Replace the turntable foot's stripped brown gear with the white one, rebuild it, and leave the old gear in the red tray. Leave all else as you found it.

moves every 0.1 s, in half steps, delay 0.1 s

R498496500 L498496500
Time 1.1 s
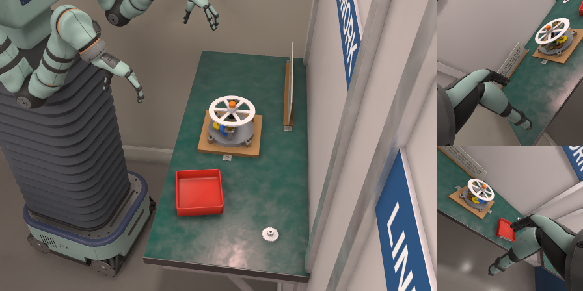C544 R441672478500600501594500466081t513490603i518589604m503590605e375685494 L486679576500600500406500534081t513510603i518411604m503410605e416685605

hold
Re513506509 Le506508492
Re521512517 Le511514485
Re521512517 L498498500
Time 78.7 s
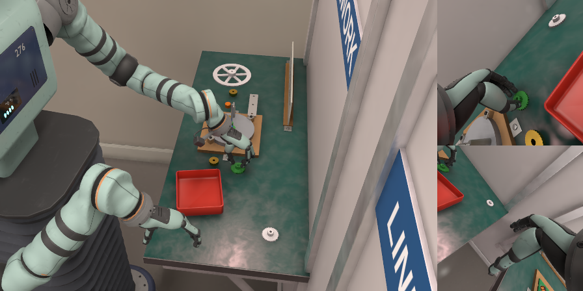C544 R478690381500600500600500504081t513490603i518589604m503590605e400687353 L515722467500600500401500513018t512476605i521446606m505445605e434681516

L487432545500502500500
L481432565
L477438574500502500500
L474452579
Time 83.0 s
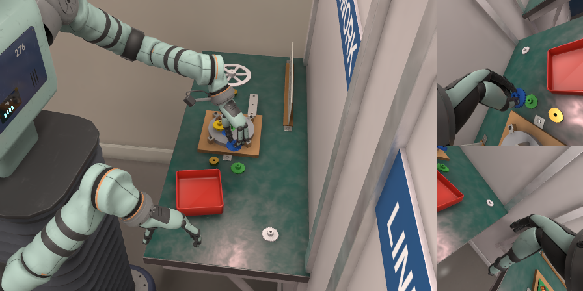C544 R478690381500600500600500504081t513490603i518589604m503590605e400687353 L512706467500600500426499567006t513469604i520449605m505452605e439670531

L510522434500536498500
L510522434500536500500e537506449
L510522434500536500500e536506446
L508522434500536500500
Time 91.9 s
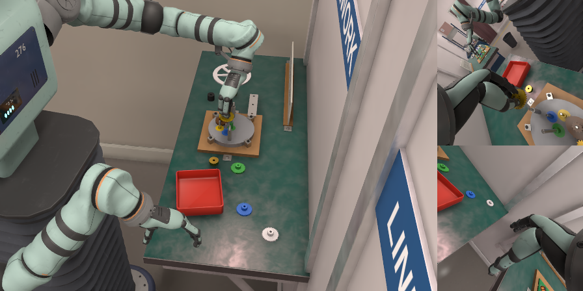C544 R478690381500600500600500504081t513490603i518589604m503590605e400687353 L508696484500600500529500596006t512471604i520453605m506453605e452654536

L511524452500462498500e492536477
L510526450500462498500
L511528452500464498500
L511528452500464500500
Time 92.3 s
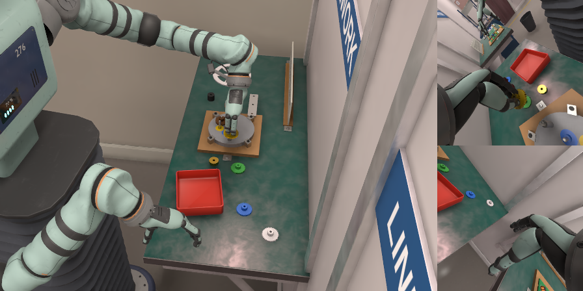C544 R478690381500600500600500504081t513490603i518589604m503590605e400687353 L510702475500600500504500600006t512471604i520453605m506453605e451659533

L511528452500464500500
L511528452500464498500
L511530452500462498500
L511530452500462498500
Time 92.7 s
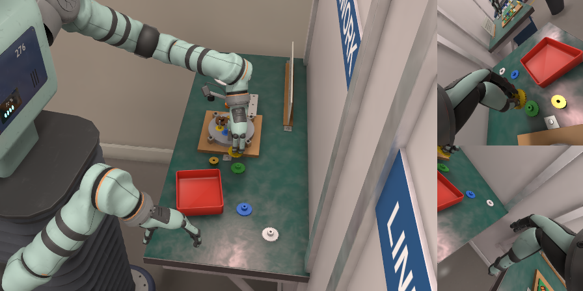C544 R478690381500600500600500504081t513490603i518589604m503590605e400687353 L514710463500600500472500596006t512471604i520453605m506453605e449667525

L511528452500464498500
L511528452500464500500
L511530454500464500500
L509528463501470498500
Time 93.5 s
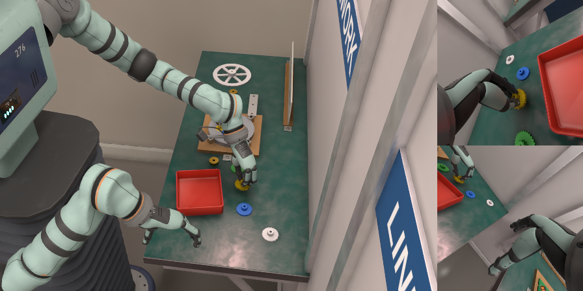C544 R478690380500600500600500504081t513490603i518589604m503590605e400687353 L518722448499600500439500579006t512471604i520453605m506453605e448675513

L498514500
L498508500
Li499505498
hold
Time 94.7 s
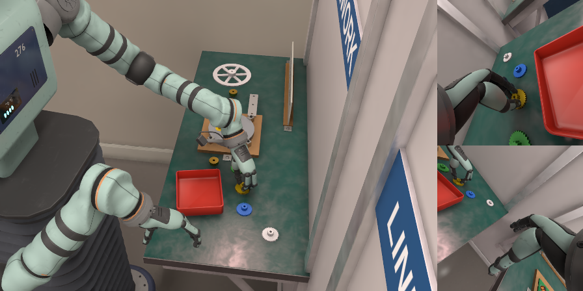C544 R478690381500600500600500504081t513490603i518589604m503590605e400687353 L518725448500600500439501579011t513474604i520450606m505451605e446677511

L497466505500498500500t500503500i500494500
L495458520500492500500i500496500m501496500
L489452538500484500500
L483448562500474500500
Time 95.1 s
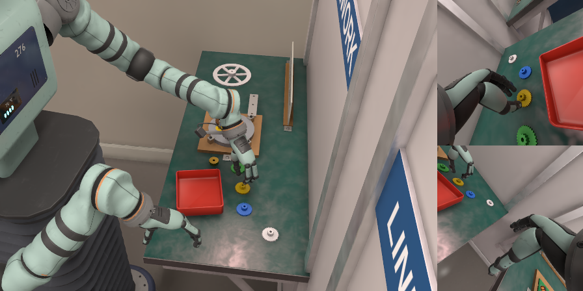C544 R478690380500600500600500504081t513490603i518589604m503590605e400687353 L517718451500600500435501576020t513477604i520444606m505445605e446675514

L477446582500466502500
L477446588500464502500m500499500
L477446590500464500500e455490552
L477448590500462500500
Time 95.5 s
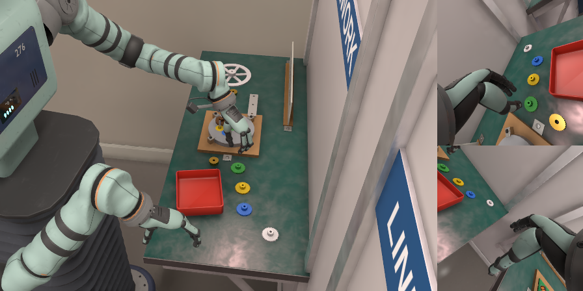C544 R478690381500600500600500504081t513490603i518589604m503590605e400687352 L512705472500600499416501555020t513477604i520444606m506444605e436673530

L477450588502462500500
L477454588502464501500
L477458590500464502500
L477466590500462500500
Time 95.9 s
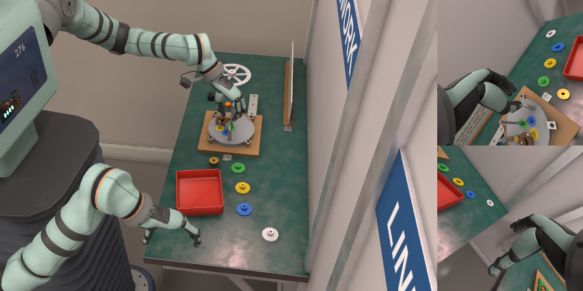C544 R478690381500600500600500504081t513490603i518589604m503590605e400687353 L508696489500600500405500533021t513477604i520444606m506444605e429669538

L476478586500464500500
L480494569502470500500
L486512549502478500500e468506502
L492534525e475518490
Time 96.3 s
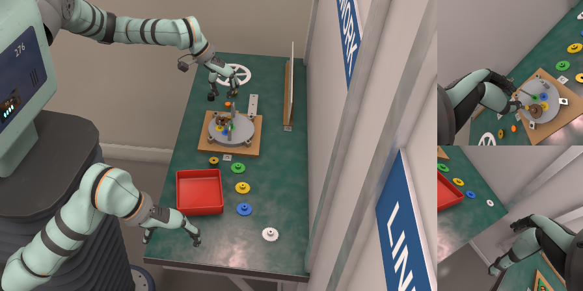C544 R478690381500600500600500504081t513490603i518589604m503590605e400687352 L504694506501600500400501508021t513477604i520444606m505444605e419665545

L498550507
L498560499
L498562499
L498560499
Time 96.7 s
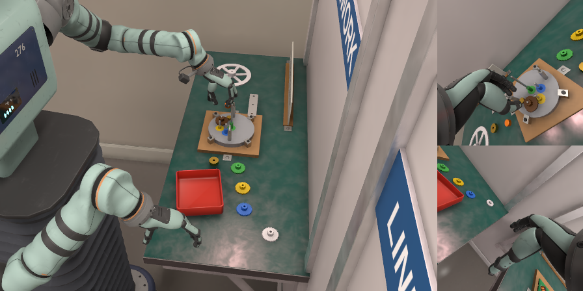C544 R478690381500600500600500504081t513490603i518589604m503590605e400687352 L503706509500600500400500506021t513477604i520444606m505444605e414670542

L498556499
L498540499
L498524499
L498508499
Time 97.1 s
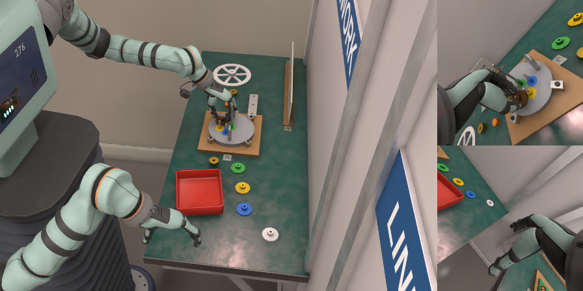C544 R478690381500600500600500504081t513490603i518589604m503590605e400687353 L503718508500600500400500506021t513477604i520444606m505444605e412674538

hold
L498496499
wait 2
L498496499500498500500t500498500i500504499m500502500
Lt500496500i500506499m500505500
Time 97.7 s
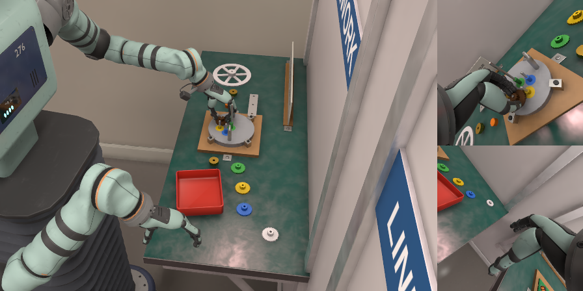C544 R478690381500600500600500504081t513490603i518589604m503590605e400687352 L503718508500600500400500506020t513477604i520444606m505444605e412674538

Li500506500
L498496500t500496500i500504500m500505500
Lt500496500i500504500m500505500
Li500505500m500505500
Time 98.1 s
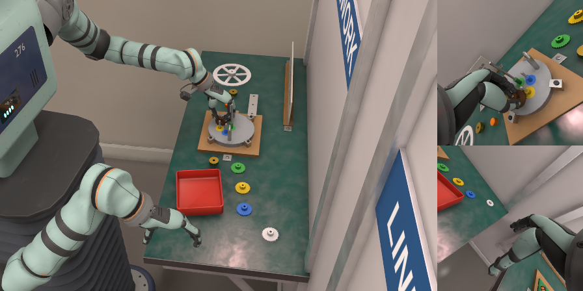C544 R478690381500600500600500504081t513490603i518589604m503590605e400687352 L503718509500600500400500505011t513473604i520450605m505449605e412674538

Lt499500500i500501500m500505500
Lt500498499i500501499m500501499
Lt500492498i499503498m500502498
L498494499t501491497i499504498m499503498
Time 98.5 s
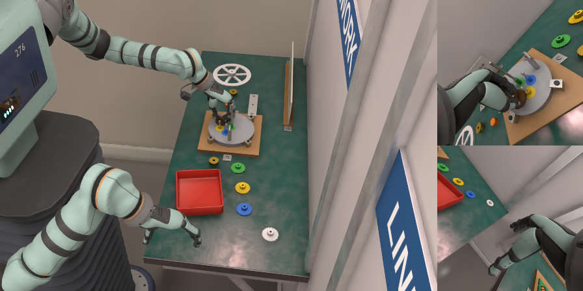C544 R478690381500600500600500504081t513490603i518589604m503590605e400687352 L504718509500600500400500505008t513472604i520451605m506452606e412674538

L498484499
L498472499i499504499
L498452499m500504498
L498432499i499505499
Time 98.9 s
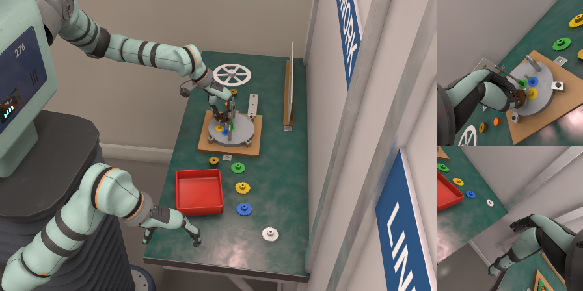C544 R478690381500600500600500504081t513490603i518589604m503590605e400687353 L503714509500600500400500505006t513470604i520451605m505452605e412673539

L498424499t500493498
L497422497500502500500t500492498
L497428486t500491497i499505498m500504498
L493438473500504500500t501489497i499506498m500505498
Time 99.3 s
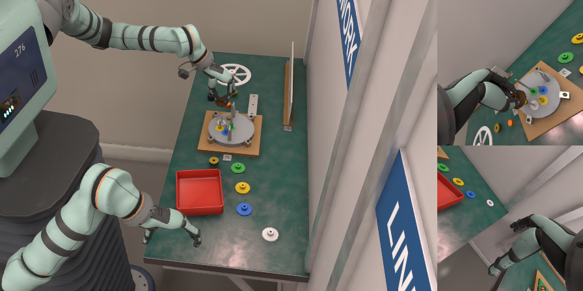C544 R478690381500600500600500504081t513490603i518589604m503590605e400687352 L503698508500600500400500506006t513471604i520452605m505452605e415669543

L487454448500510502500
L481470424500514500500
L478494413500516500500
L477514407498516500500e521530462
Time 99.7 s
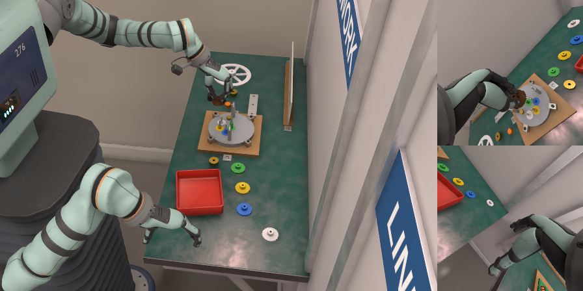C544 R478690381500600500600500504081t513490603i518589604m503590605e400687352 L500691495501600501401500514006t513470604i520452605m505452605e421667543

L477526407498518500500e515538455
L477534407500518500500
L478540406500518500500
L478544406498518500500
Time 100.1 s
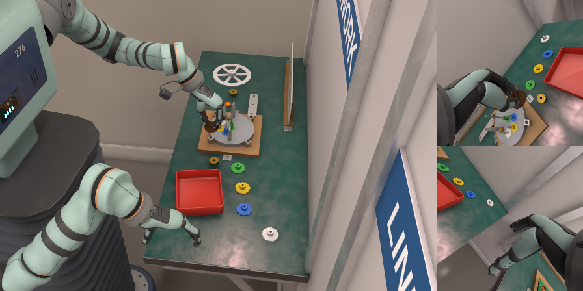C544 R478690381500600500600500504081t513490603i518589604m503590605e400687353 L496698474500600501404500527006t513470604i520452605m505452605e425674534

L477548407498516500500
L477550407500516500500
L478554411500516500500
L480558420498516500500
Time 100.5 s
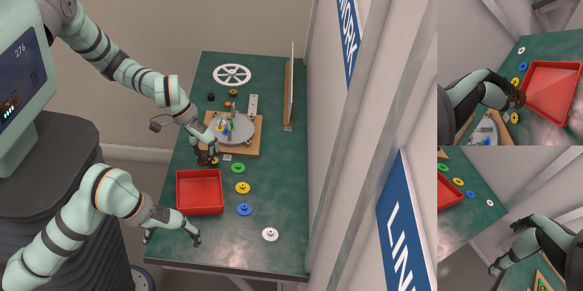C544 R478690381500600500600500503081t513490603i518589604m503590605e400687353 L491709454500600501408500539006t513470604i520452605m505452605e427682522

L485560442498512499500
L491556465500506498500
L495540487
L498522499
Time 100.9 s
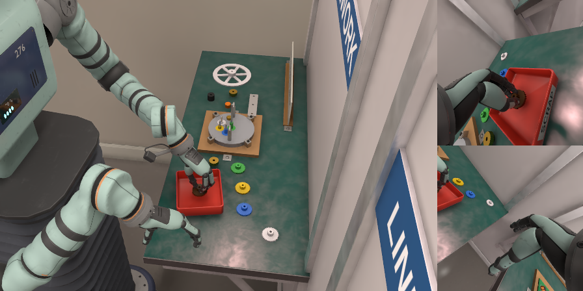C544 R478690380500600500600500504081t513490603i518589604m503590605e400687353 L489722442500600501411500545006t513470604i520452605m505452605e427685514

L498508500
hold
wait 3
L499498502
hold
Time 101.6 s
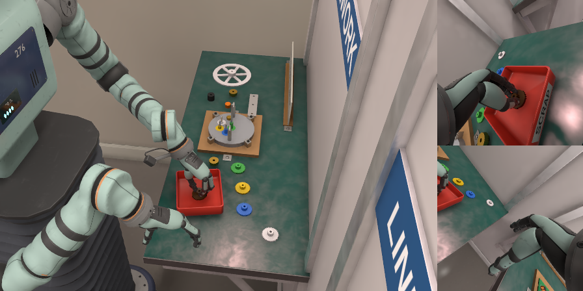C544 R478690380500600500600500504081t513490603i518589604m503590605e400687353 L489725442500600500411500545006t513470604i520452605m505452605e426685514

hold
hold
Lt501495499i499503499m500503499
Lt499500500i500501500m500501500
Lt500501500i500499500m500499500
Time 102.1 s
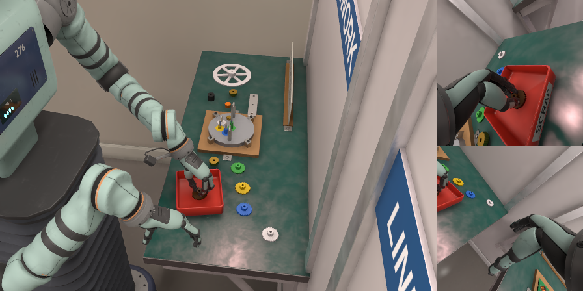C544 R478690381500600500600500504081t513490603i518589604m503590605e400687353 L489725442500600500411500545006t513471604i520452605m505452605e426685514

Lt500501500i500498500m500498500
L498496500t500501500i500497500m500497500
L498490500t500502500i500497500m500497500
L498478500t500508500i500491500m500491500
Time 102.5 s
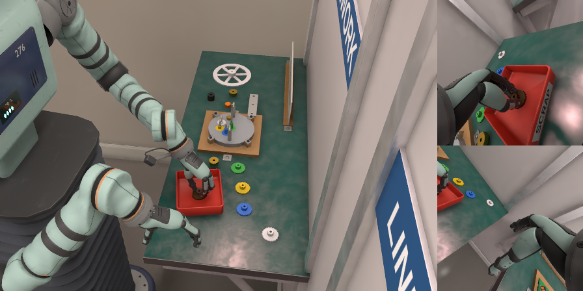C544 R478690381500600500600500504081t513490603i518589604m503590605e400687353 L489725442500600500411500545010t513473605i520450606m505450605e426685514

L500466500t500509500i500490500m500490500
L507454494500502500500t500508500
L515448488
L530454478500502500500e544490479
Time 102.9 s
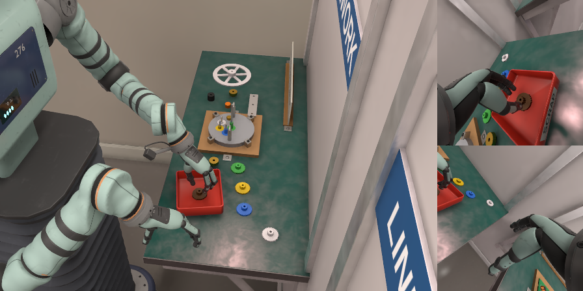C544 R478690381500600500600500504081t513490603i518589604m503590605e400687353 L490718442500600500411500546028t513480605i520440606m506440605e428685513

L545468466500504500500
L565486455500508500500
L579498445500508500500
L586504439500508500500
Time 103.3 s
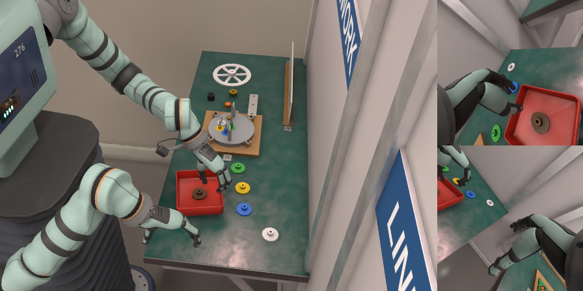C544 R478690381500600500600500503081t513490603i518589604m503590605e400687353 L502712433500600500413500550031t512482605i520439606m506439605e443681503

L588510439500508498500
L586514439500508498500
L582516442498508499500
L568516452498508499500
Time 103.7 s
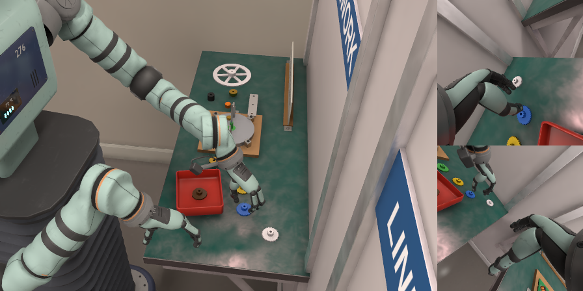C544 R478690380500600500600500503081t513490603i518589604m503590605e400687353 L520714421499600501416499554031t512482605i520439606m506439605e455675492

L553516464500506498500
L537512476
L521506486500502498500
L507502494
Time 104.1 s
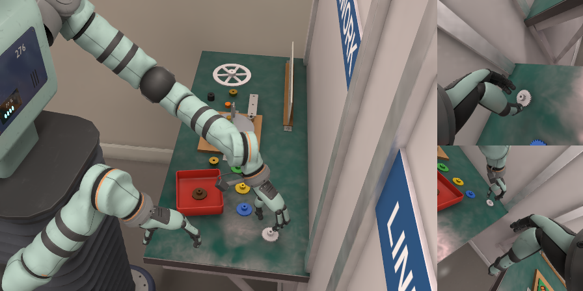C544 R478690380500600500600500503081t513490603i518589604m503590605e400687353 L532718413499600500418499558031t512482605i520439606m506439605e463667479

hold
L499498502500500498500
hold
hold
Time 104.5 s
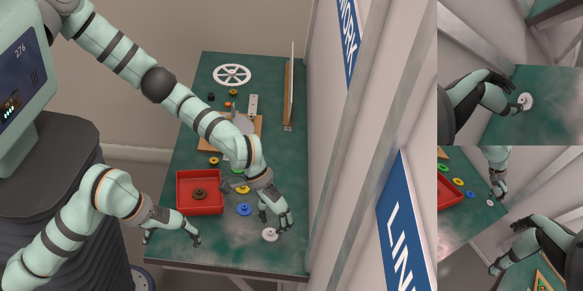C544 R478690380500600500600500504081t513490603i518589604m503590605e400687353 L533719412500600500419500558031t512482605i520439606m506439605e464666478

hold
L496514501t500494500i500506500m500505500
L496528501
L496528501t500494500i500506500m500505500
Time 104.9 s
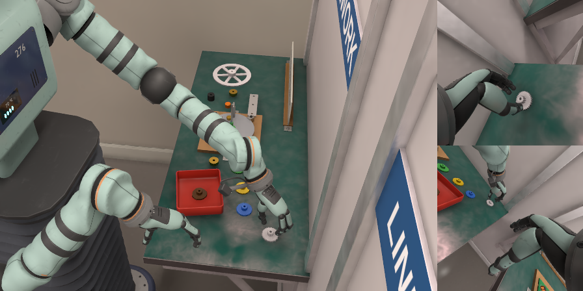C544 R478690380500600500600500504081t513490603i518589604m503590605e400687353 L533722412500600500419500558026t512480605i520441606m506441606e463666478

L496522501t500495500i500507500m500506500
L498510500t500496500i500506500m500506500
Lt500495500i500507500m500506500
Lt500495500i500507500m500506500
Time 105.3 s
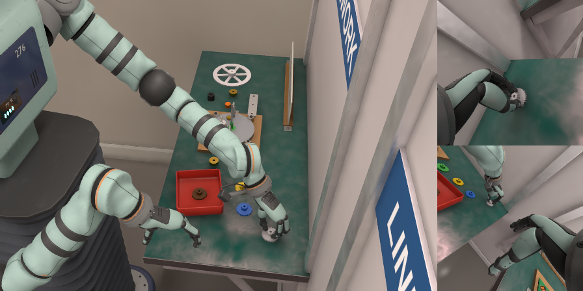C544 R478690380500600500600500504081t513490603i518589604m503590605e400687353 L533726412500600500419500558013t513474605i520449606m506448606e463666476

Lt500495500i500507500m500506500
Lt500500499i499502499m500506500
hold
Lt501492498i498506498m500502498
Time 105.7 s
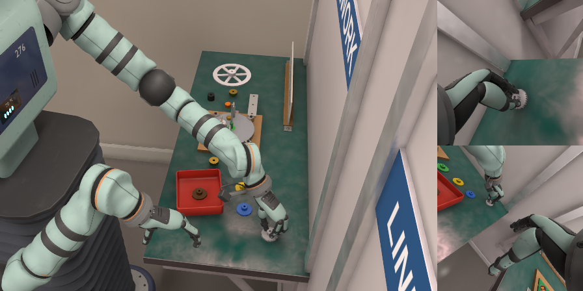C544 R478690380500600500600500504081t513490603i518589604m503590605e400687353 L533726412500600500419500558008t512474605i521453606m506454606e463666476

Lt502486497i499507498m499502498
hold
Lt501488497i499507498m500503498
L498486500m500504498
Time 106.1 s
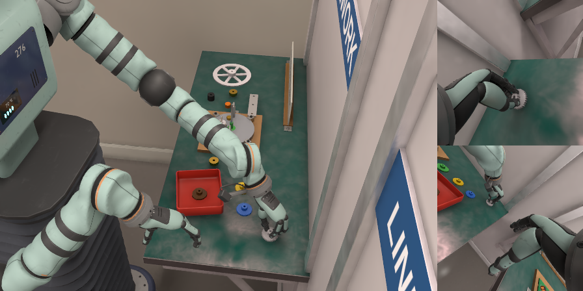C544 R478690380500600500600500504081t513490603i518589604m503590605e400687353 L533726412500600500419500558005t512471605i521453606m505453605e463666476

L497474505
L491466523500496500500
L484462543500492500500
L476462570500488500500t503489497i497508497m500505498
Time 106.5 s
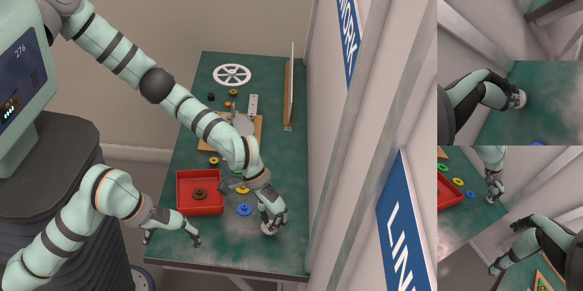C544 R478690380500600500600500504081t513490603i518589604m503590605e400687353 L532720415500600500418500557005t511471605i522454606m505453605e462667480

L471462590500486500500t503488496
L469460597500484500500t503487495i497509496m500506497
L469460597500484502500t503486495e469512582
L469460597500484502500e469506580
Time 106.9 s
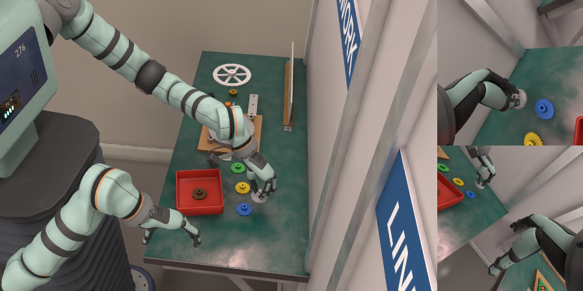C544 R478690381500600500600500504081t513490603i518589604m503590605e400687353 L525711437501600500411500546005t512471605i521454606m506453605e454674501

L469460597500484500500i497509497e465504575
L469460597500482500500e463500573
L469460597500482502500e464494569
L469460599500484502500
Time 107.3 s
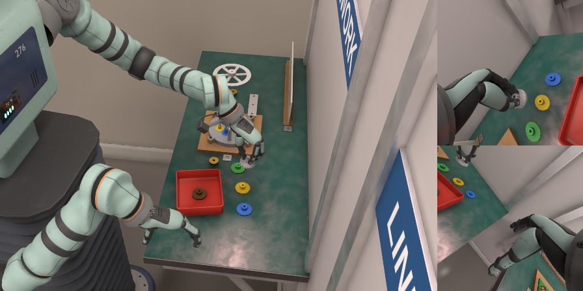C544 R478690381500600500600500504081t513490603i518589604m503590605e400687353 L520704456501600500407501536005t512471605i521453606m506453605e448675514

L469462599500484502500
L469464597500484502500
L469464597502484500500
L469468597502482500500
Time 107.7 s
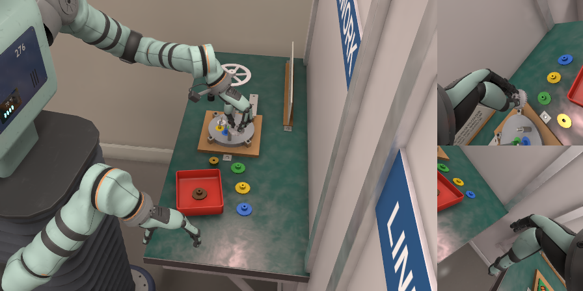C544 R478690381500600500600500504081t513490603i518589604m503590605e400687353 L513696477500600500403501524005t512471605i521453606m506453605e438671530

L469472597500482502500
L471478596500484502500
L472488592500484500500
L475506574500486500500e445490526
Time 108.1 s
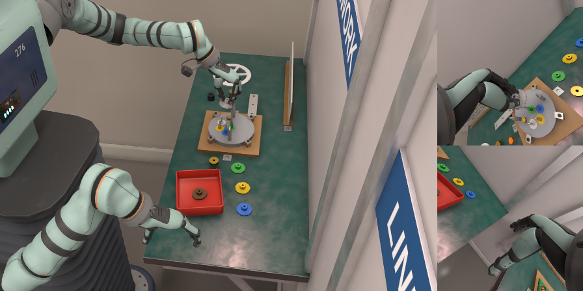C544 R478690381500600500600500504081t513490603i518589604m503590605e400687353 L507691499500600500401500512005t512471605i521453606m506453605e427665543

L480522552502490500500e457504509
L488542528e470516495
L496560507t504488497i498509497m499505498e479524483
L500566498t504490497i498508497m499504498e484526477
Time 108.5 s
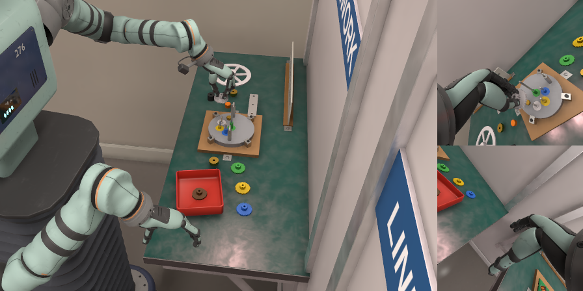C544 R478690381500600500600500504081t513490603i518589604m503590605e400687353 L503699509500600500400500506005t512471605i521453606m506453605e416665546

L500562498e488524478
L498544499500500500500t503488496
L496524499t502487496i498509497m500504498
L496508499
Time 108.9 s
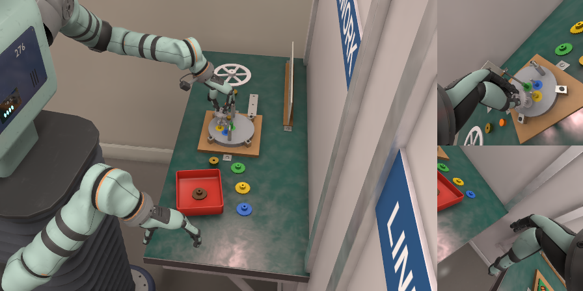C544 R478690381500600500600500504081t513490603i518589604m503590605e400687352 L504711509500600500400500506005t513471605i521453606m505454605e414670542

L498500499i497509497m500505498
Lt502487496
hold
L498496499i497510496
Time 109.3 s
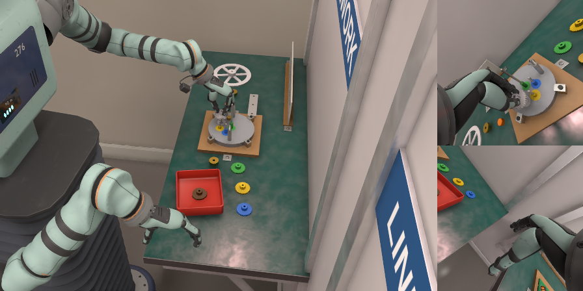C544 R478690381500600500600500504081t513490603i518589604m503590605e400687352 L503712509500600500400500506005t512471605i521453607m506454605e413671542

hold
Lt503486495
hold
hold
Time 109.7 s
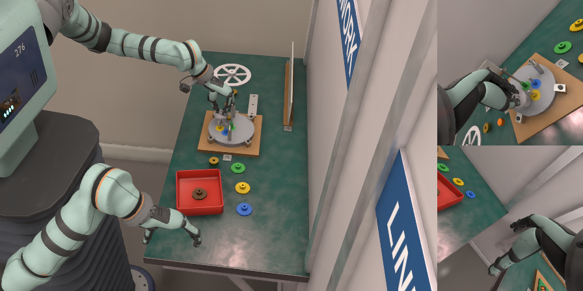C544 R478690381500600500600500504081t513490603i518589604m503590605e400687352 L503712509500600500400500506005t512471605i521454606m506454605e413671542

hold
hold
L497496497
hold
hold
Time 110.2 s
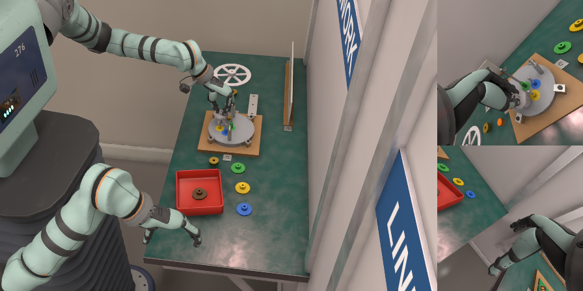C544 R478690381500600500600500504081t513490603i518589604m503590605e400687352 L503712508500600500400500506005t512471605i521453606m506454605e413671541

hold
L500496500
L502498500
L500502498
L498504499
L498506499
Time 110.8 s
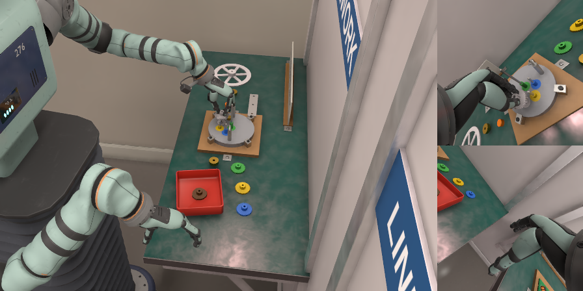C544 R478690381500600500600500504081t513490603i518589604m503590605e400687352 L504713508500600500400500506005t512471605i521453606m506454605e413671541

L498506499
L498502500
hold
L498496499
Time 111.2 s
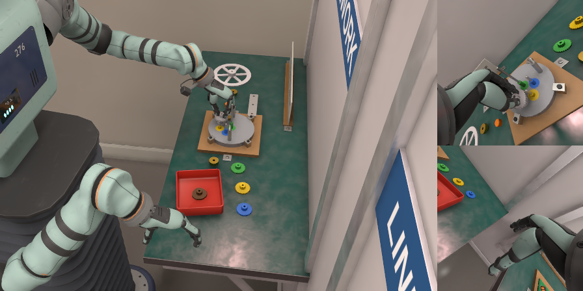C544 R478690381500600500600500504081t513490603i518589604m503590605e400687352 L504715509500600500400500506005t512471605i521453606m506454605e413671541

hold
Lt502487496
hold
hold
L498506499
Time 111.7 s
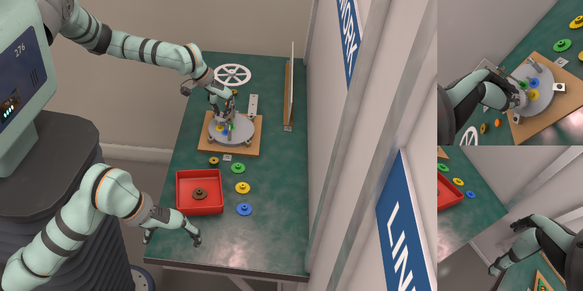C544 R478690381500600500600500504081t513490603i518589604m503590605e400687352 L504715509500600500400500506005t512471605i521454606m506454605e413671541

L498514499
L498514499
L498508499
L498502499
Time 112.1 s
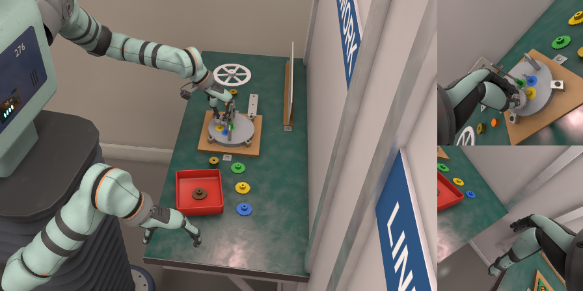C544 R478690381500600500600500504081t513490603i518589604m503590605e400687352 L504718508500600500400500505005t512471605i521454606m506454605e413672540

hold
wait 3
Lt501493498i499504499m500503499
L498496499500498500500t499500500i500501500m500501500
Lt500501500i500499500m500499500
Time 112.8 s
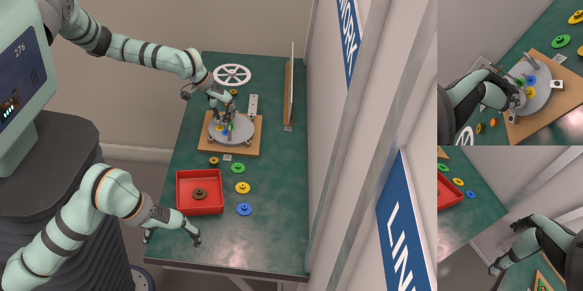C544 R478690381500600500600500504081t513490603i518589604m503590605e400687352 L504718508500600500400500505005t512471605i521454606m506454605e413673540

L500496498500502500500t500502500i500499500m500498500
L500494498t501502500i499498500m500497500
L498490499t501502500i500497500m500497500
L498478499t501507499i499489499m500491499
